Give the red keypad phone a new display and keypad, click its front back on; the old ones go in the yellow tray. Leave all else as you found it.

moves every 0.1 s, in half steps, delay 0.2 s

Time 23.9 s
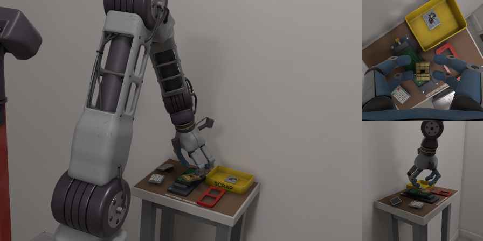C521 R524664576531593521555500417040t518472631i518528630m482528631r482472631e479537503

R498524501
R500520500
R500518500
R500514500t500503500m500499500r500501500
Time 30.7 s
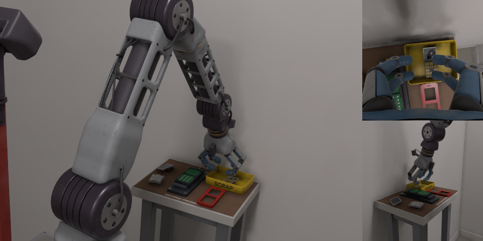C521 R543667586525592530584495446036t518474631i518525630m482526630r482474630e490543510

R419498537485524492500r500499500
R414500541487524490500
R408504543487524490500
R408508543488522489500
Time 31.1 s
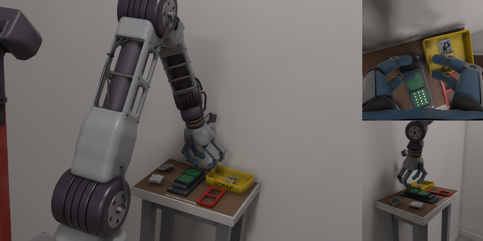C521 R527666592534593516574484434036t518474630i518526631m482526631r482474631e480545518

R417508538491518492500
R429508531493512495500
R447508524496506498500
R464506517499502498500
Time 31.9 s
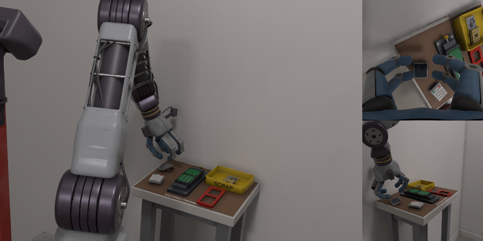C521 R502669603543590501560472425036t518474630i518526631m482526631r482474630e469551530

R500502500
R499512498
R500522497503500500500
R502526496
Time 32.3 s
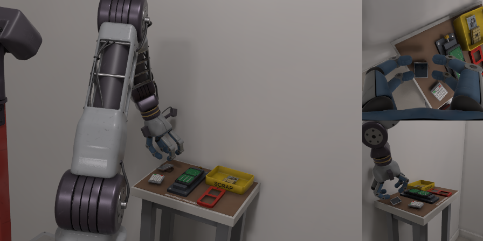C521 R502669603543590501560473425036t518474630i518526631m482526631r482474630e469551530

R503524497
R502518499
R501512502t500502500i500498500m500498500r500502500
R500508500t500505500i500495500m500495500r500505500
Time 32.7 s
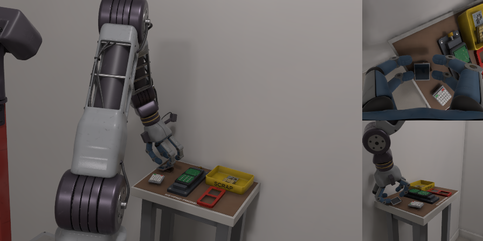C521 R503674602543590502560474425036t518474630i518526631m482526631r482474630e470552532

Rt500503500i500496499m500496499r500503499
Rt500500501i500499500m500499500r500501500
Rt500502500i500498500
Rt500501499i500496499m500496498r500504499
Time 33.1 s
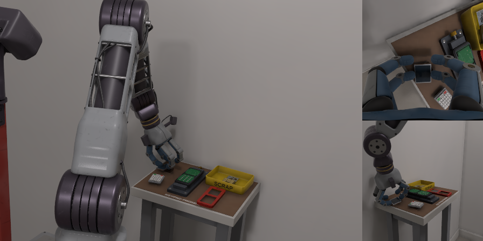C521 R503676602543590503560474425029t518477630i518522630m482524631r482477630e470553533

Rt500502498i500494498m500494498r500506498
Rt500502499i500494498m500493498r500507498
hold
Rm500493498
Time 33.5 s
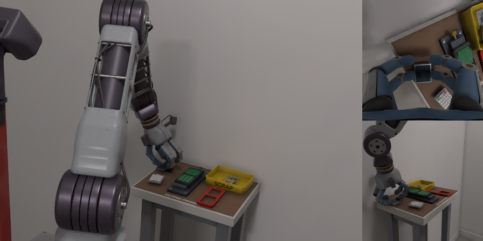C521 R503676602543590503560474425024t518479629i518518629m482523630r482477630e470553533

R500494500i500498499m500492497r500507498
R503486500500498500500t500499501i500505502m500498500r500502500
R507476496500494503500i500506502m500497500r500502500
R514474491501490507500
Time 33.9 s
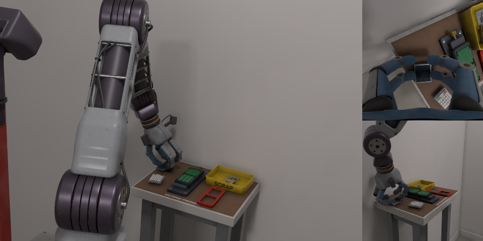C521 R503675602543590502560474425019t518480629i518515628m482523631r482477630e470552532

R529474481503484513500r500503500
R542476473504476517500m500497499
R553480466505470519500
R555488462505468522500m500496498r500504499
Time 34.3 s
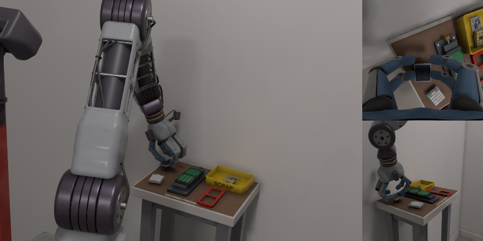C521 R507670600536593507569479431026t518479630i518521630m482522631r482477631e474547524

R555494462505470519500
R550498466507472518500
R539500475506478513500m500496498r500505498
R527504483505484509500m500495498
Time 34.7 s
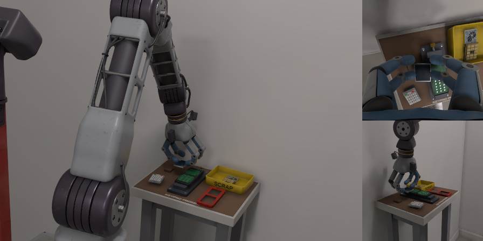C521 R518667593520596517584492447026t518479630i518521630m482522631r482477632e482543515

R515510490504490505500
R510512494r500506497
R503508497500498500500
hold
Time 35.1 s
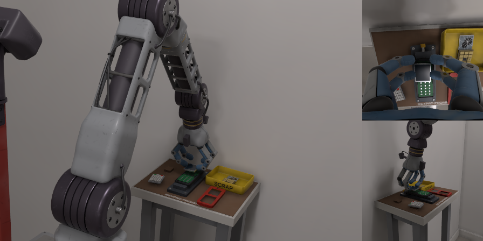C521 R523669589513597522590499456026t518479630i518521630m482522631r482477632e485543513

R500500500
Rm500494497r500507496
hold
R500502500498498504500m500493497
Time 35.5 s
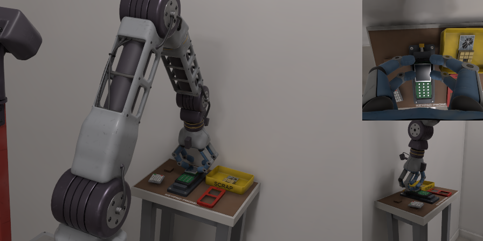C521 R523669589513597522590498456026t518479630i518521630m482523631r482478631e486543513

R500504500495496507500
R502506499m500492497r500507497
R500506500
R500506500
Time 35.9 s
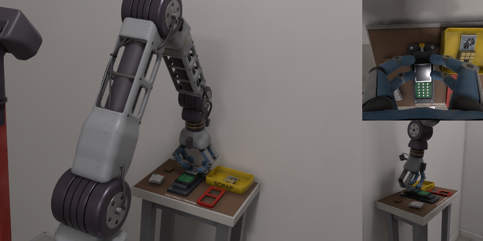C521 R524670589510597521591500458026t518479630i518521630m482523631r482478631e487544514

R500506500t500498500i500502500m500494496r500505496
R500506500t500494500i500506500m500498497r500502497
Rt500493500i500507500m500501497r500499497
Rm500502498r500499498
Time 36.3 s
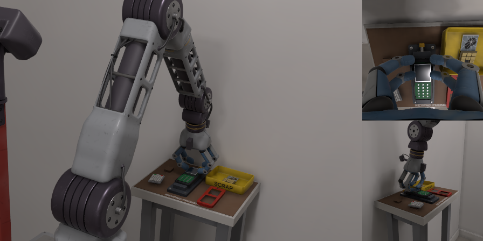C521 R524671589510597520591500458030t518477630i518523630m482522630r482477630e487544515

Rm500503499r500498499
Rm500504501r500496501
Rm500504502r500496502
Rm500503502
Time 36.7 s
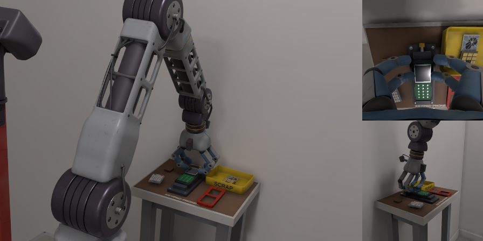C521 R524671589510597520591500458041t518472630i518528630m482525628r482475628e487544515

hold
Rm500501501r500499501
R500492500
R497486500t500502500i500499500m500499500r500501500
R490482498503496500500m500499500r500501500
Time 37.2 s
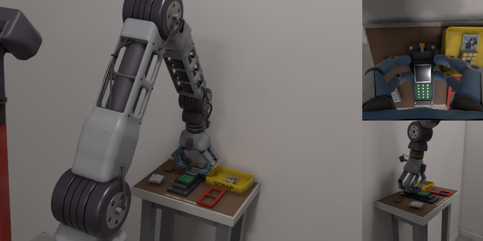C521 R524671589510597520591500458041t518471630i518528630m482528630r482472630e487544515

R476482494503492500500
R454484489506488498500
R435490484509484498500
R421496480510480497500
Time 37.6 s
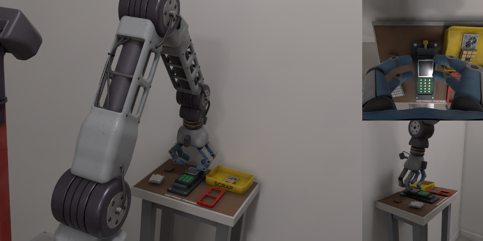C521 R518667588509597523593500462038t518473630i518527630m482527630r482473630e484542511

R417502478510482497500
R425508482507486496500
R440510485504490499500
R457510489503494500500
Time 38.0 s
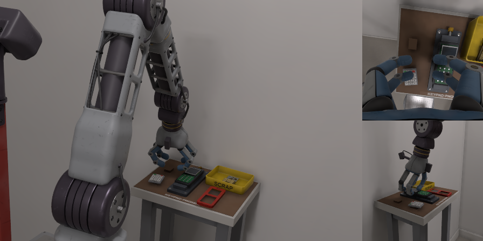C521 R502667584508595531597500474038t518473630i518527630m482527630r482473630e476538504

R470508492
R483506496
hold
hold
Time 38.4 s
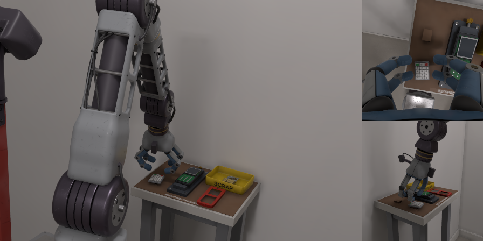C521 R495669582508594532597500477038t518473630i518527630m482527630r482473630e474537503

R500512500
R500522500
R500524500
R500520500
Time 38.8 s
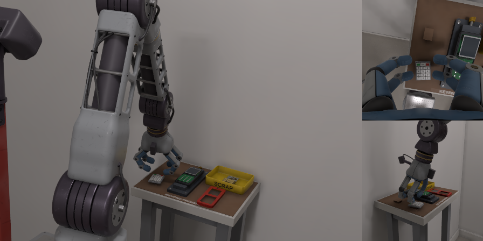C521 R495671582507594532597500477038t518473630i518527630m482527630r482473630e474538505

R500516500
R500512500i500498500m500499500r500501500
R501506502t500504500i500495500m500495500r500505500
R501504502
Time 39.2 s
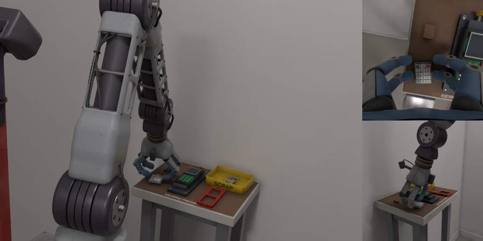C521 R495675582507594532597500477038t518473630i518527630m482527630r482473630e475539508

hold
Rt500499499i500498499m500498499r500502499
Rt500501499i500496498m500495498r500505498
hold
Rt500502500i500496499m500494499r500506499
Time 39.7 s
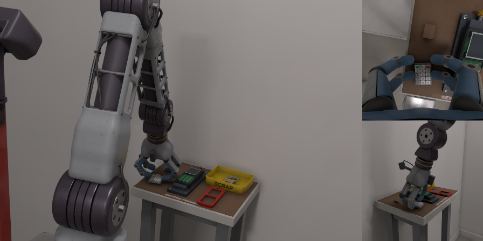C521 R495675582507594532597500477030t518476630i518522630m482524630r482476630e475539508

Rt500502499i500497499m500494498r500506498
Rt500502499i500497499m500493497r500507497
Rt500502499i500497499m500492497r500508497
Rt500499502i500504503m500498501r500502501
R500496500i500505503
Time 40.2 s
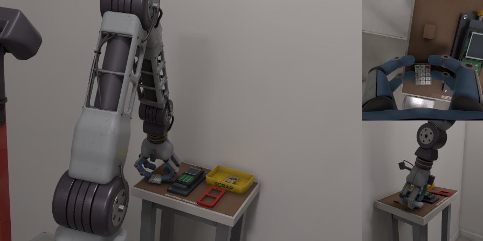C521 R495675582507594532597500477021t518480628i518517628m482524630r482476630e475539508

R500488500
R504480499500502500500m500497500r500503500
R514474498500504500500m500497499r500503499
R536470493500510500500
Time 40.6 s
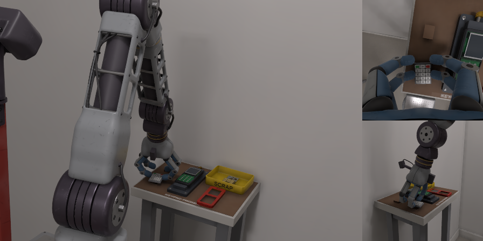C521 R495673582508594532597500476027t518478631i518521631m482523632r482477632e475538506

R561470488500516503500r500503498
R574480485500518503500m500496498r500504498
R578490487500518503500
R565498487500516500500r500504498
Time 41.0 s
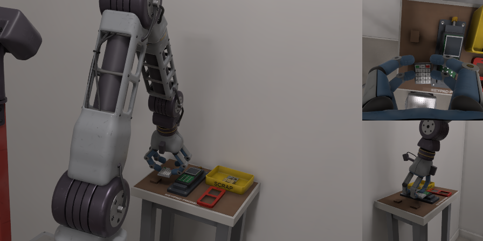C521 R507667580509594531594502467028t518478631i518521631m482523632r482477632e477537502

R549502490500514500500
R529508494500508500500m500495497r500505497
R516512497
R504510499
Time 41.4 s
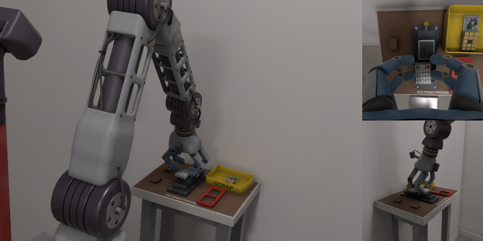C521 R518668578511595531591503458028t518478631i518522631m482523631r482477631e481538502

hold
R500500500m500494497r500506497
hold
hold
R500504500497502500500m500493497
